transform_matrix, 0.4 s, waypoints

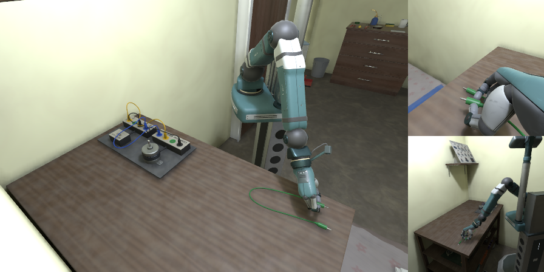R -50 646 31, -47 27 -84, 48 88 2, 2, tips 18 32 106, 19 55 108, 7 44 65. Base. Camera 327 1087 667, -2 -80 -60, -100 3 -2
matrix: -0.744 0.477 -0.468 -0.050 0.390 0.879 0.274 0.646 0.542 0.021 -0.840 0.031; gripper: 0.002; thumb: 0.018 0.032 0.106; index: 0.019 0.055 0.108; middle: 0.007 0.044 0.065
base: 0.000 0.000 0.000

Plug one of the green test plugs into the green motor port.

matrix: -0.881 0.382 -0.277 0.037 0.306 0.909 0.282 0.585 0.360 0.164 -0.918 0.059; gripper: 0.000; thumb: 0.017 0.034 0.104; index: 0.020 0.050 0.105; middle: 0.007 0.045 0.064
base: 0.001 0.000 0.000
